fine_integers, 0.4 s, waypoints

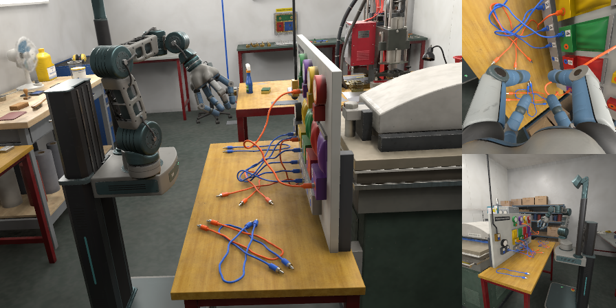R 390 -51 1154, 53 -8 -85, 39 -86 33, 50, tips 0 -34 157, 35 0 157, 0 34 157, -35 0 157. Base. Camera 522 -1462 1522, -8 93 -36, 100 6 -7
39022,-5147,115359,27334,7070,7487,4976,0,-3443,15746,3457,0,15746,0,3433,15749,-3461,0,15735,0,0,0

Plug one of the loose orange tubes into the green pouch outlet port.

37863,-8707,100236,28463,1554,5095,4938,0,-3401,15765,3418,0,15737,0,3445,15744,-3519,0,15744,3,0,2
